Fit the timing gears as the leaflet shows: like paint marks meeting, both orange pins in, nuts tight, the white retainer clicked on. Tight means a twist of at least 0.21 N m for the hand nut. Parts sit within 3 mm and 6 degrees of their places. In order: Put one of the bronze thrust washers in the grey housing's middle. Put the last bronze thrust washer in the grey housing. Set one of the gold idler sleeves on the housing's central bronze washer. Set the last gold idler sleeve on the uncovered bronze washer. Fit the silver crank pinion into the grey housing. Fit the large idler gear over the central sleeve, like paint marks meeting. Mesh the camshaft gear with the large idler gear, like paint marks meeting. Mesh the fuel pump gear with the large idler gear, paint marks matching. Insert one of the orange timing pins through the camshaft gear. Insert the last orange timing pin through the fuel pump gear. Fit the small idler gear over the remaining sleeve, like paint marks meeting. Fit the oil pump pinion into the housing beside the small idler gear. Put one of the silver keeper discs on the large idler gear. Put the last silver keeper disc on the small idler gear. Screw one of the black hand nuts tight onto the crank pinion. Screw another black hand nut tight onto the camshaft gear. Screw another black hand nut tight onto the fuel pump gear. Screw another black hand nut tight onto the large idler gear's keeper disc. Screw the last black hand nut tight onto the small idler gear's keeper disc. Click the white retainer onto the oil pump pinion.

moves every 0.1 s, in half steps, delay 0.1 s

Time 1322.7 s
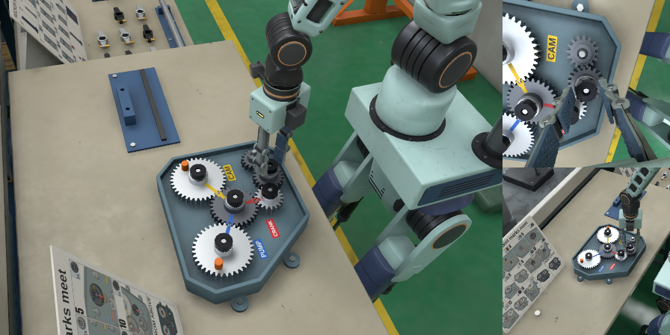C549 R524679410500600500572500570036e570535416

hold
hold
hold
hold
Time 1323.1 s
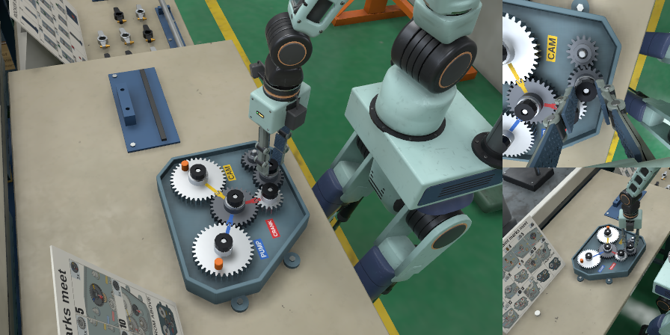C549 R524679410500600500572500570031e570535416

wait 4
R500500500500500500515
R500500500500500500509
hold
hold
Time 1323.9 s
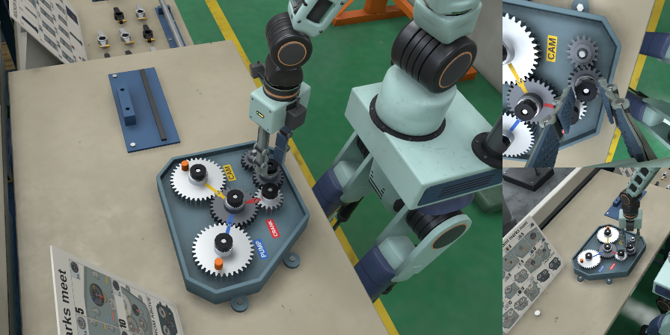C549 R524679410500600500572500570041e570535416

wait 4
R500500500500500500478
hold
hold
hold
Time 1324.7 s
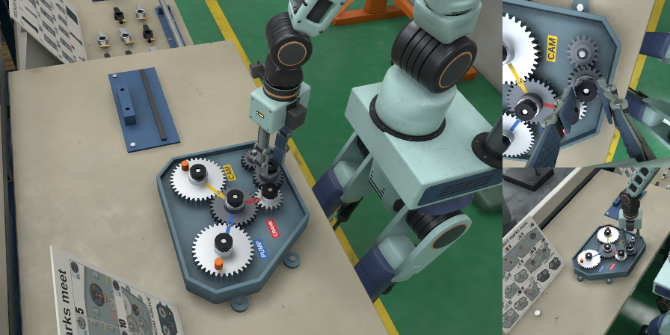C549 R524679410500600500572500570033e570535416

hold
hold
hold
hold
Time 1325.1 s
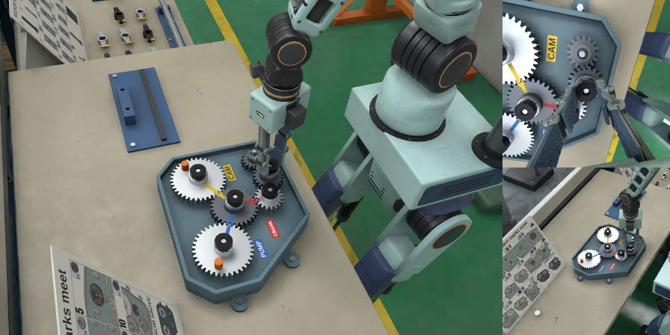C549 R524679410500600500572500570031e570535416

hold
hold
hold
R500500500500500500515
R500500500500500500509
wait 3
